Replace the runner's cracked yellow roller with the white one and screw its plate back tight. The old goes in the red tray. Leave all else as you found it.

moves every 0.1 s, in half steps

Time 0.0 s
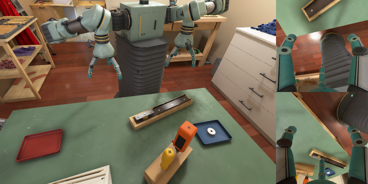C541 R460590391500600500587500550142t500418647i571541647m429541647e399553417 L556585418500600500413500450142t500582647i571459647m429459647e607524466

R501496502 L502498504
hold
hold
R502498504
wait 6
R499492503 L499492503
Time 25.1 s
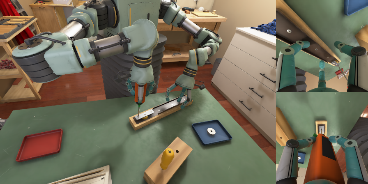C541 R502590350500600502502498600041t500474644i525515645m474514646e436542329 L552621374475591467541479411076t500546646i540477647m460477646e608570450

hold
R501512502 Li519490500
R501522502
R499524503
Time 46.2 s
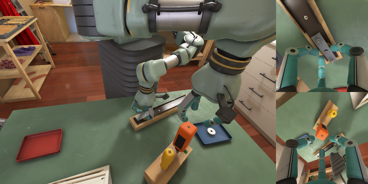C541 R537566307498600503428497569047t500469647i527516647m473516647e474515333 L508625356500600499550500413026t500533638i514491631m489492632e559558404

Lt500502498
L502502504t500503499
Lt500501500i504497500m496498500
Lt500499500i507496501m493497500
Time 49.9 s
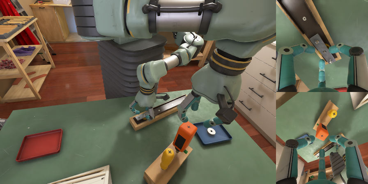C541 R537566306498600503428497569047t500469647i527516647m473516647e474515333 L509626355500600500550500413040t500528633i525486632m476486633e559558404

Lt500495500i496502500
Lt500496500i495503500m505503500
Lt500502500i495503500m505503500
Lm501500500
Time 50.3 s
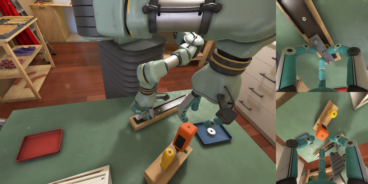C541 R537566306498600503428497569047t500469647i527516647m473516647e474515333 L509626355500600500550500413030t500524633i520488633m481489634e559558404

Li495504499
Li495503499
Li495503499
Lt500497499i498501498m503502498
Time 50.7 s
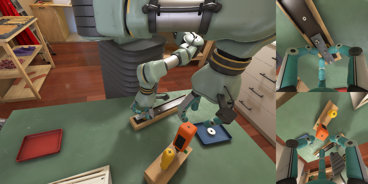C541 R537566306498600503428497569047t500469647i527516647m473516647e474515333 L509626355500600500550500413028t500526633i515491633m481489633e559558404

Lt500495498i497503497m506504497
Li497503497
Lt500495498
hold
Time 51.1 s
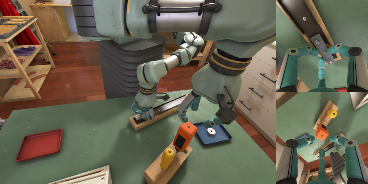C541 R537566306498600503428497569047t500469647i527516647m473516647e474515333 L509626355500600500550500413024t500525633i513490632m485490632e559558404

Li497504498m501503499
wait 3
L500496504t500495497i499505498
L500490504
L500482504
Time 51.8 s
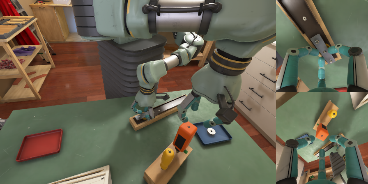C541 R537566306498600503428497569047t500469647i527516647m473516647e474515333 L509625355500600500549500413023t500525633i513490632m485490632e559557404

L499476503
L500474504
L500476504
L500478504
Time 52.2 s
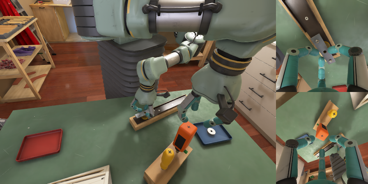C541 R537566306498600503428497569047t500469647i527516647m473516647e474515333 L508622356500600500550500413023t500525633i513490632m485490632e560555403

L501482502
L501486502
hold
hold
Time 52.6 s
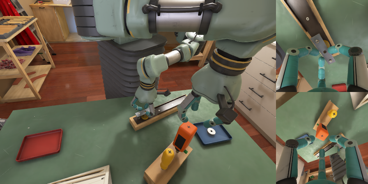C541 R537566306498600503428497569047t500469647i527516647m473516647e474515333 L509619355500600500550500413023t500525633i513490632m485490632e560553403

hold
Lt500494497m500503500
hold
hold
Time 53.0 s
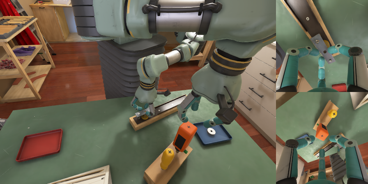C541 R537566306498600503428497569047t500469647i527516647m473516647e474515333 L509619355500600500550500413023t500525633i513490632m485490632e560553403

hold
L506480515
R499494507500498500500 L516468528
R492482518500494500500 L528468547
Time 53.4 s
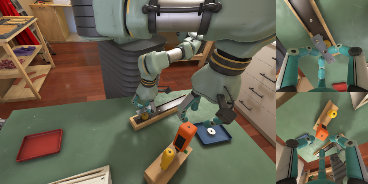C541 R537566307498600503428497569047t500469647i527516647m473516647e474515333 L510616358500600500549500413023t500525633i513490632m485490632e562552404

R482472535500486500500 L535482559
R462480565499472498500 L541496568
R445498594499458498500 L541502570
R432510614499448498500 L541504570
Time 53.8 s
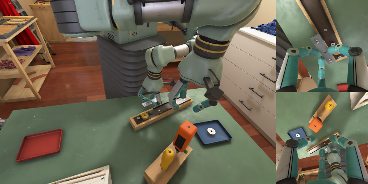C541 R530564318498600502416498554047t500469647i527516647m473516647e465513332 L517616369500600499549499413023t500525633i513490632m485490632e574552408

R429514622499444498500 L541504570
R432532619499446498500 L541504570
R438562612500450500500 L544506571
R446598595502458499500 L543506569
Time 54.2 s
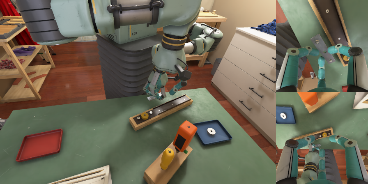C541 R518572338499600500403499525047t500469647i527516647m473516647e451517329 L525617381500600499550499413023t500525633i513490632m485490632e584553415

R455624579502464499500 L543506569e553516545
R463640563502472499500 L541504570
R468646554500476500500 L541504570
R474646547500480500500 L541504570
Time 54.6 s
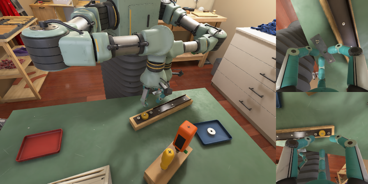C541 R512597349499600500400499507047t500469647i527516647m473516647e446532328 L532618393500600499549500413023t500525633i513490632m485490632e594555423

R478636541500482500500 L541504568i500505499m499504499
R485604528500488500500 L536504561
R493568516 L530502553
R499536507 L518500534i498503498m503502498
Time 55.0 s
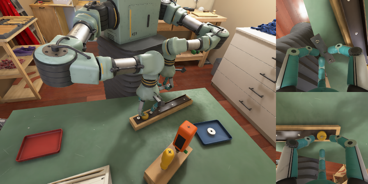C541 R509615354499600500400499500047t500469647i527516647m473516647e446544328 L539619404500600500550500413023t500525633i513490632m485490632e602556432

R500522504 L509498516
R499512503
hold
R498500501
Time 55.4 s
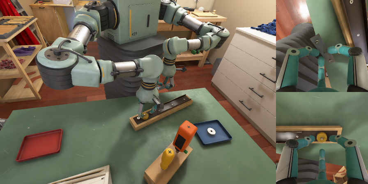C541 R509618354499600500400499500047t500469647i527516647m473516647e446546328 L539620405500600500550500413022t500525633i512490632m487490631e603556433

R499498503
hold
hold
Lt500495498i498504498m500503499
hold
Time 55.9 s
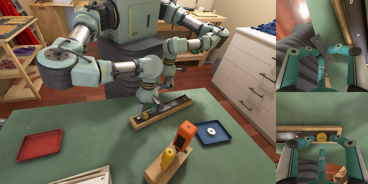C541 R509618354499600500400499500047t500469647i527516647m473516647e445546328 L539619404500600500550500413022t500525633i512490632m487490631e603556433

hold
R501510502499498498500
R503522501
R501532502
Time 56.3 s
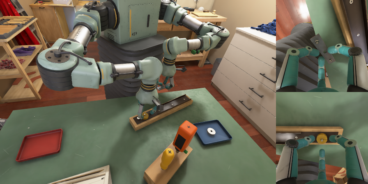C541 R509620354500600500400500499047t500469647i527516647m473516647e445547328 L539619404500600500550500413022t500525634i512490632m487490631e603556433

R501532502
R501528502
R500522504
hold
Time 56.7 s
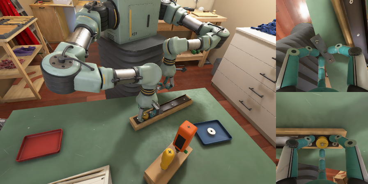C541 R510626354500600500400500499047t500469647i527516647m473516647e446551329 L539619404500600500550500413022t500525634i512490632m487490631e603556433

R499502503
hold
Rt500504500i496497500m504497500
Rt500505500i495497500m505497500
Rt500505500
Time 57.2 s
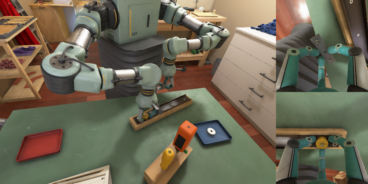C541 R509626354500600500400500499039t500473647i524514647m477514647e446551329 L539619404500600500549500413022t500525634i512490632m487490631e603556433

Rt500505500i495497500m505497500
Rt500505500i495497500m505497500
Rt500505500i495497500m505497500
Rt500503499i496498498m504498498
Rt500507497i491495496m509495495
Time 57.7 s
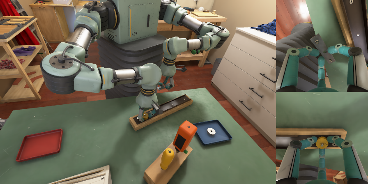C541 R509626354500600500400500499033t500476647i521512648m479512648e446551329 L539619404500600500550500413022t500525634i512490632m487490631e603556433

Rt500511495i486492493m514492492
Ri486492493m515491493
Rt500511495
hold
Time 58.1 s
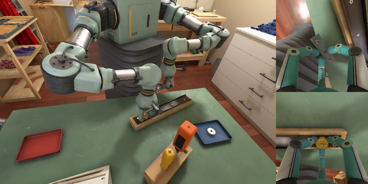C541 R509626354500600500400500499031t500477647i520512647m480511646e446551329 L539619404500600500550500413022t500525634i512490632m487490631e603556433

hold
R501484502
R499468503
R498456501
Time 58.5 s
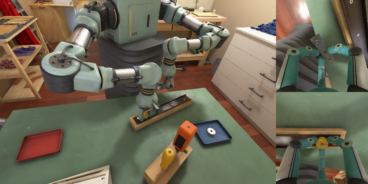C541 R510624354500600500400500499031t500477646i520512646m480511647e446550329 L539619404500600500550500413022t500525634i512490632m487490631e603556433

R489452500
R461456490500506500500
R429460479500510500500
R392472468500516500500
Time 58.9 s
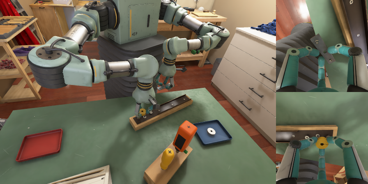C541 R504616352500600500400500502031t500477646i520512646m480511647e438545329 L539620404500600500550500413022t500525634i512490632m487490631e603556433

R372482462500516500500i487491494m515493494
R360490458500518500500
R357494457501518502500
R359496456501520502500 L502498504
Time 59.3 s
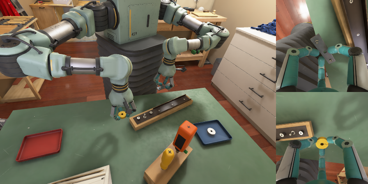C541 R480614344501600500401501513031t500477646i521512647m480512647e411542336 L539619404500600500549500413022t500525634i512490632m487490631e603556433

R359496456501520502500
R359494456498520501500
R359494456498520501500
R359494456498520501500
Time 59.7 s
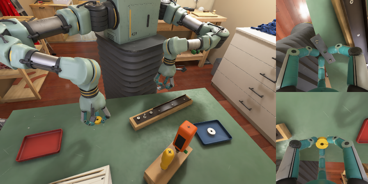C541 R454614336501600500403501525031t500477646i521512647m480512647e388538352 L539620405500600500550500413022t500525634i512490632m487490631e603556433

R359494456500520500500
R357494457501520502500e430486583
R359494456501518502500e442490575
R359496456499518503500e452494567
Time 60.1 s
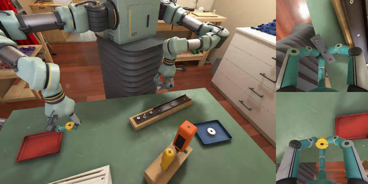C541 R429614328500600501407500537031t500477646i521512647m480512647e374535368 L539620405500600500550500413022t500525634i512490632m487490631e603556433

R362496457498518501500e464496556
R369508460498518501500
R384518465500516500500 Lt500494496i499504499m501502499
R422528478500512500500
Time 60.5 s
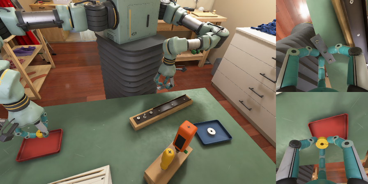C541 R405615320501600500412500547031t500477646i521512647m480512647e369534376 L539619405500600500550500413022t500525634i512490632m487490631e603556434

R459528489
R486522497 Lt500495498i498504498
R496514500
R499506503
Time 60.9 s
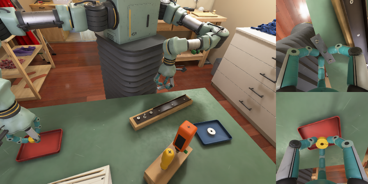C541 R400620318501600500413500549031t500477646i521512647m480512647e369535376 L539620405500600500550500413022t500525634i512490632m487490631e603556434

R499502503498500501500
R499500503
Rt500510496i486492493m514492493
hold
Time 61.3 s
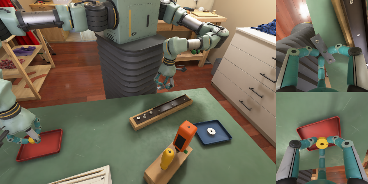C541 R399621318500600500413500549031t500477646i521512647m480512647e369535376 L539620405500600500550500413022t500525634i512490632m487490631e603556434

hold
R505512502e510490481
R508528503501502502500e513492473
R508544503e518498471
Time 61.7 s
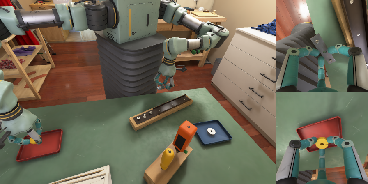C541 R400623318500600500413500549031t500477646i520512646m480511647e370534374 L539619405500600500550500413022t500525634i512490632m487490631e603556434

R503552503e515510474 Le497502499
R502546504
R499534503
R499520503
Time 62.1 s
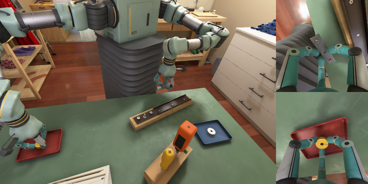C541 R400632318500600500413499550031t500477646i520512646m480511647e372535371 L539619404500600500550500413022t500525634i512490632m487490631e603556434

Rt500508497i489494495m510494495
Rt500503499i496498499m504498499
Rt500499500i501500500m499500500
Rt500498500i502501500m498501500
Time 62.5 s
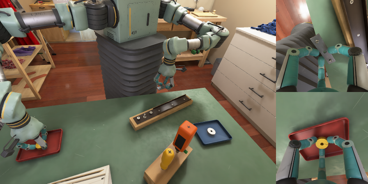C541 R400633318500600500413499550032t500476647i521512647m480512647e372535370 L539620405500600500550500413022t500525634i512490632m487490631e603556434

Rt500497500i503502500m497502500
Rt500496500i504502500m496502500
Rt500493500i506504500m493504500
Rt500492500i506504500m493504500
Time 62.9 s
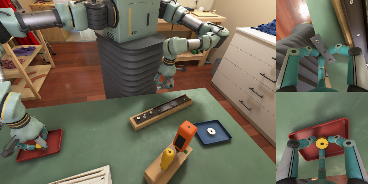C541 R400633318500600500413500550040t500472646i524514646m476513646e372535370 L539620405500600500550500413022t500525634i512490632m487490631e603556434

Rt500493500i506503500m493504500
Rt500495500i504502500
Rt500499501i502501501m498501501
Rt500504499i495498499m505497499
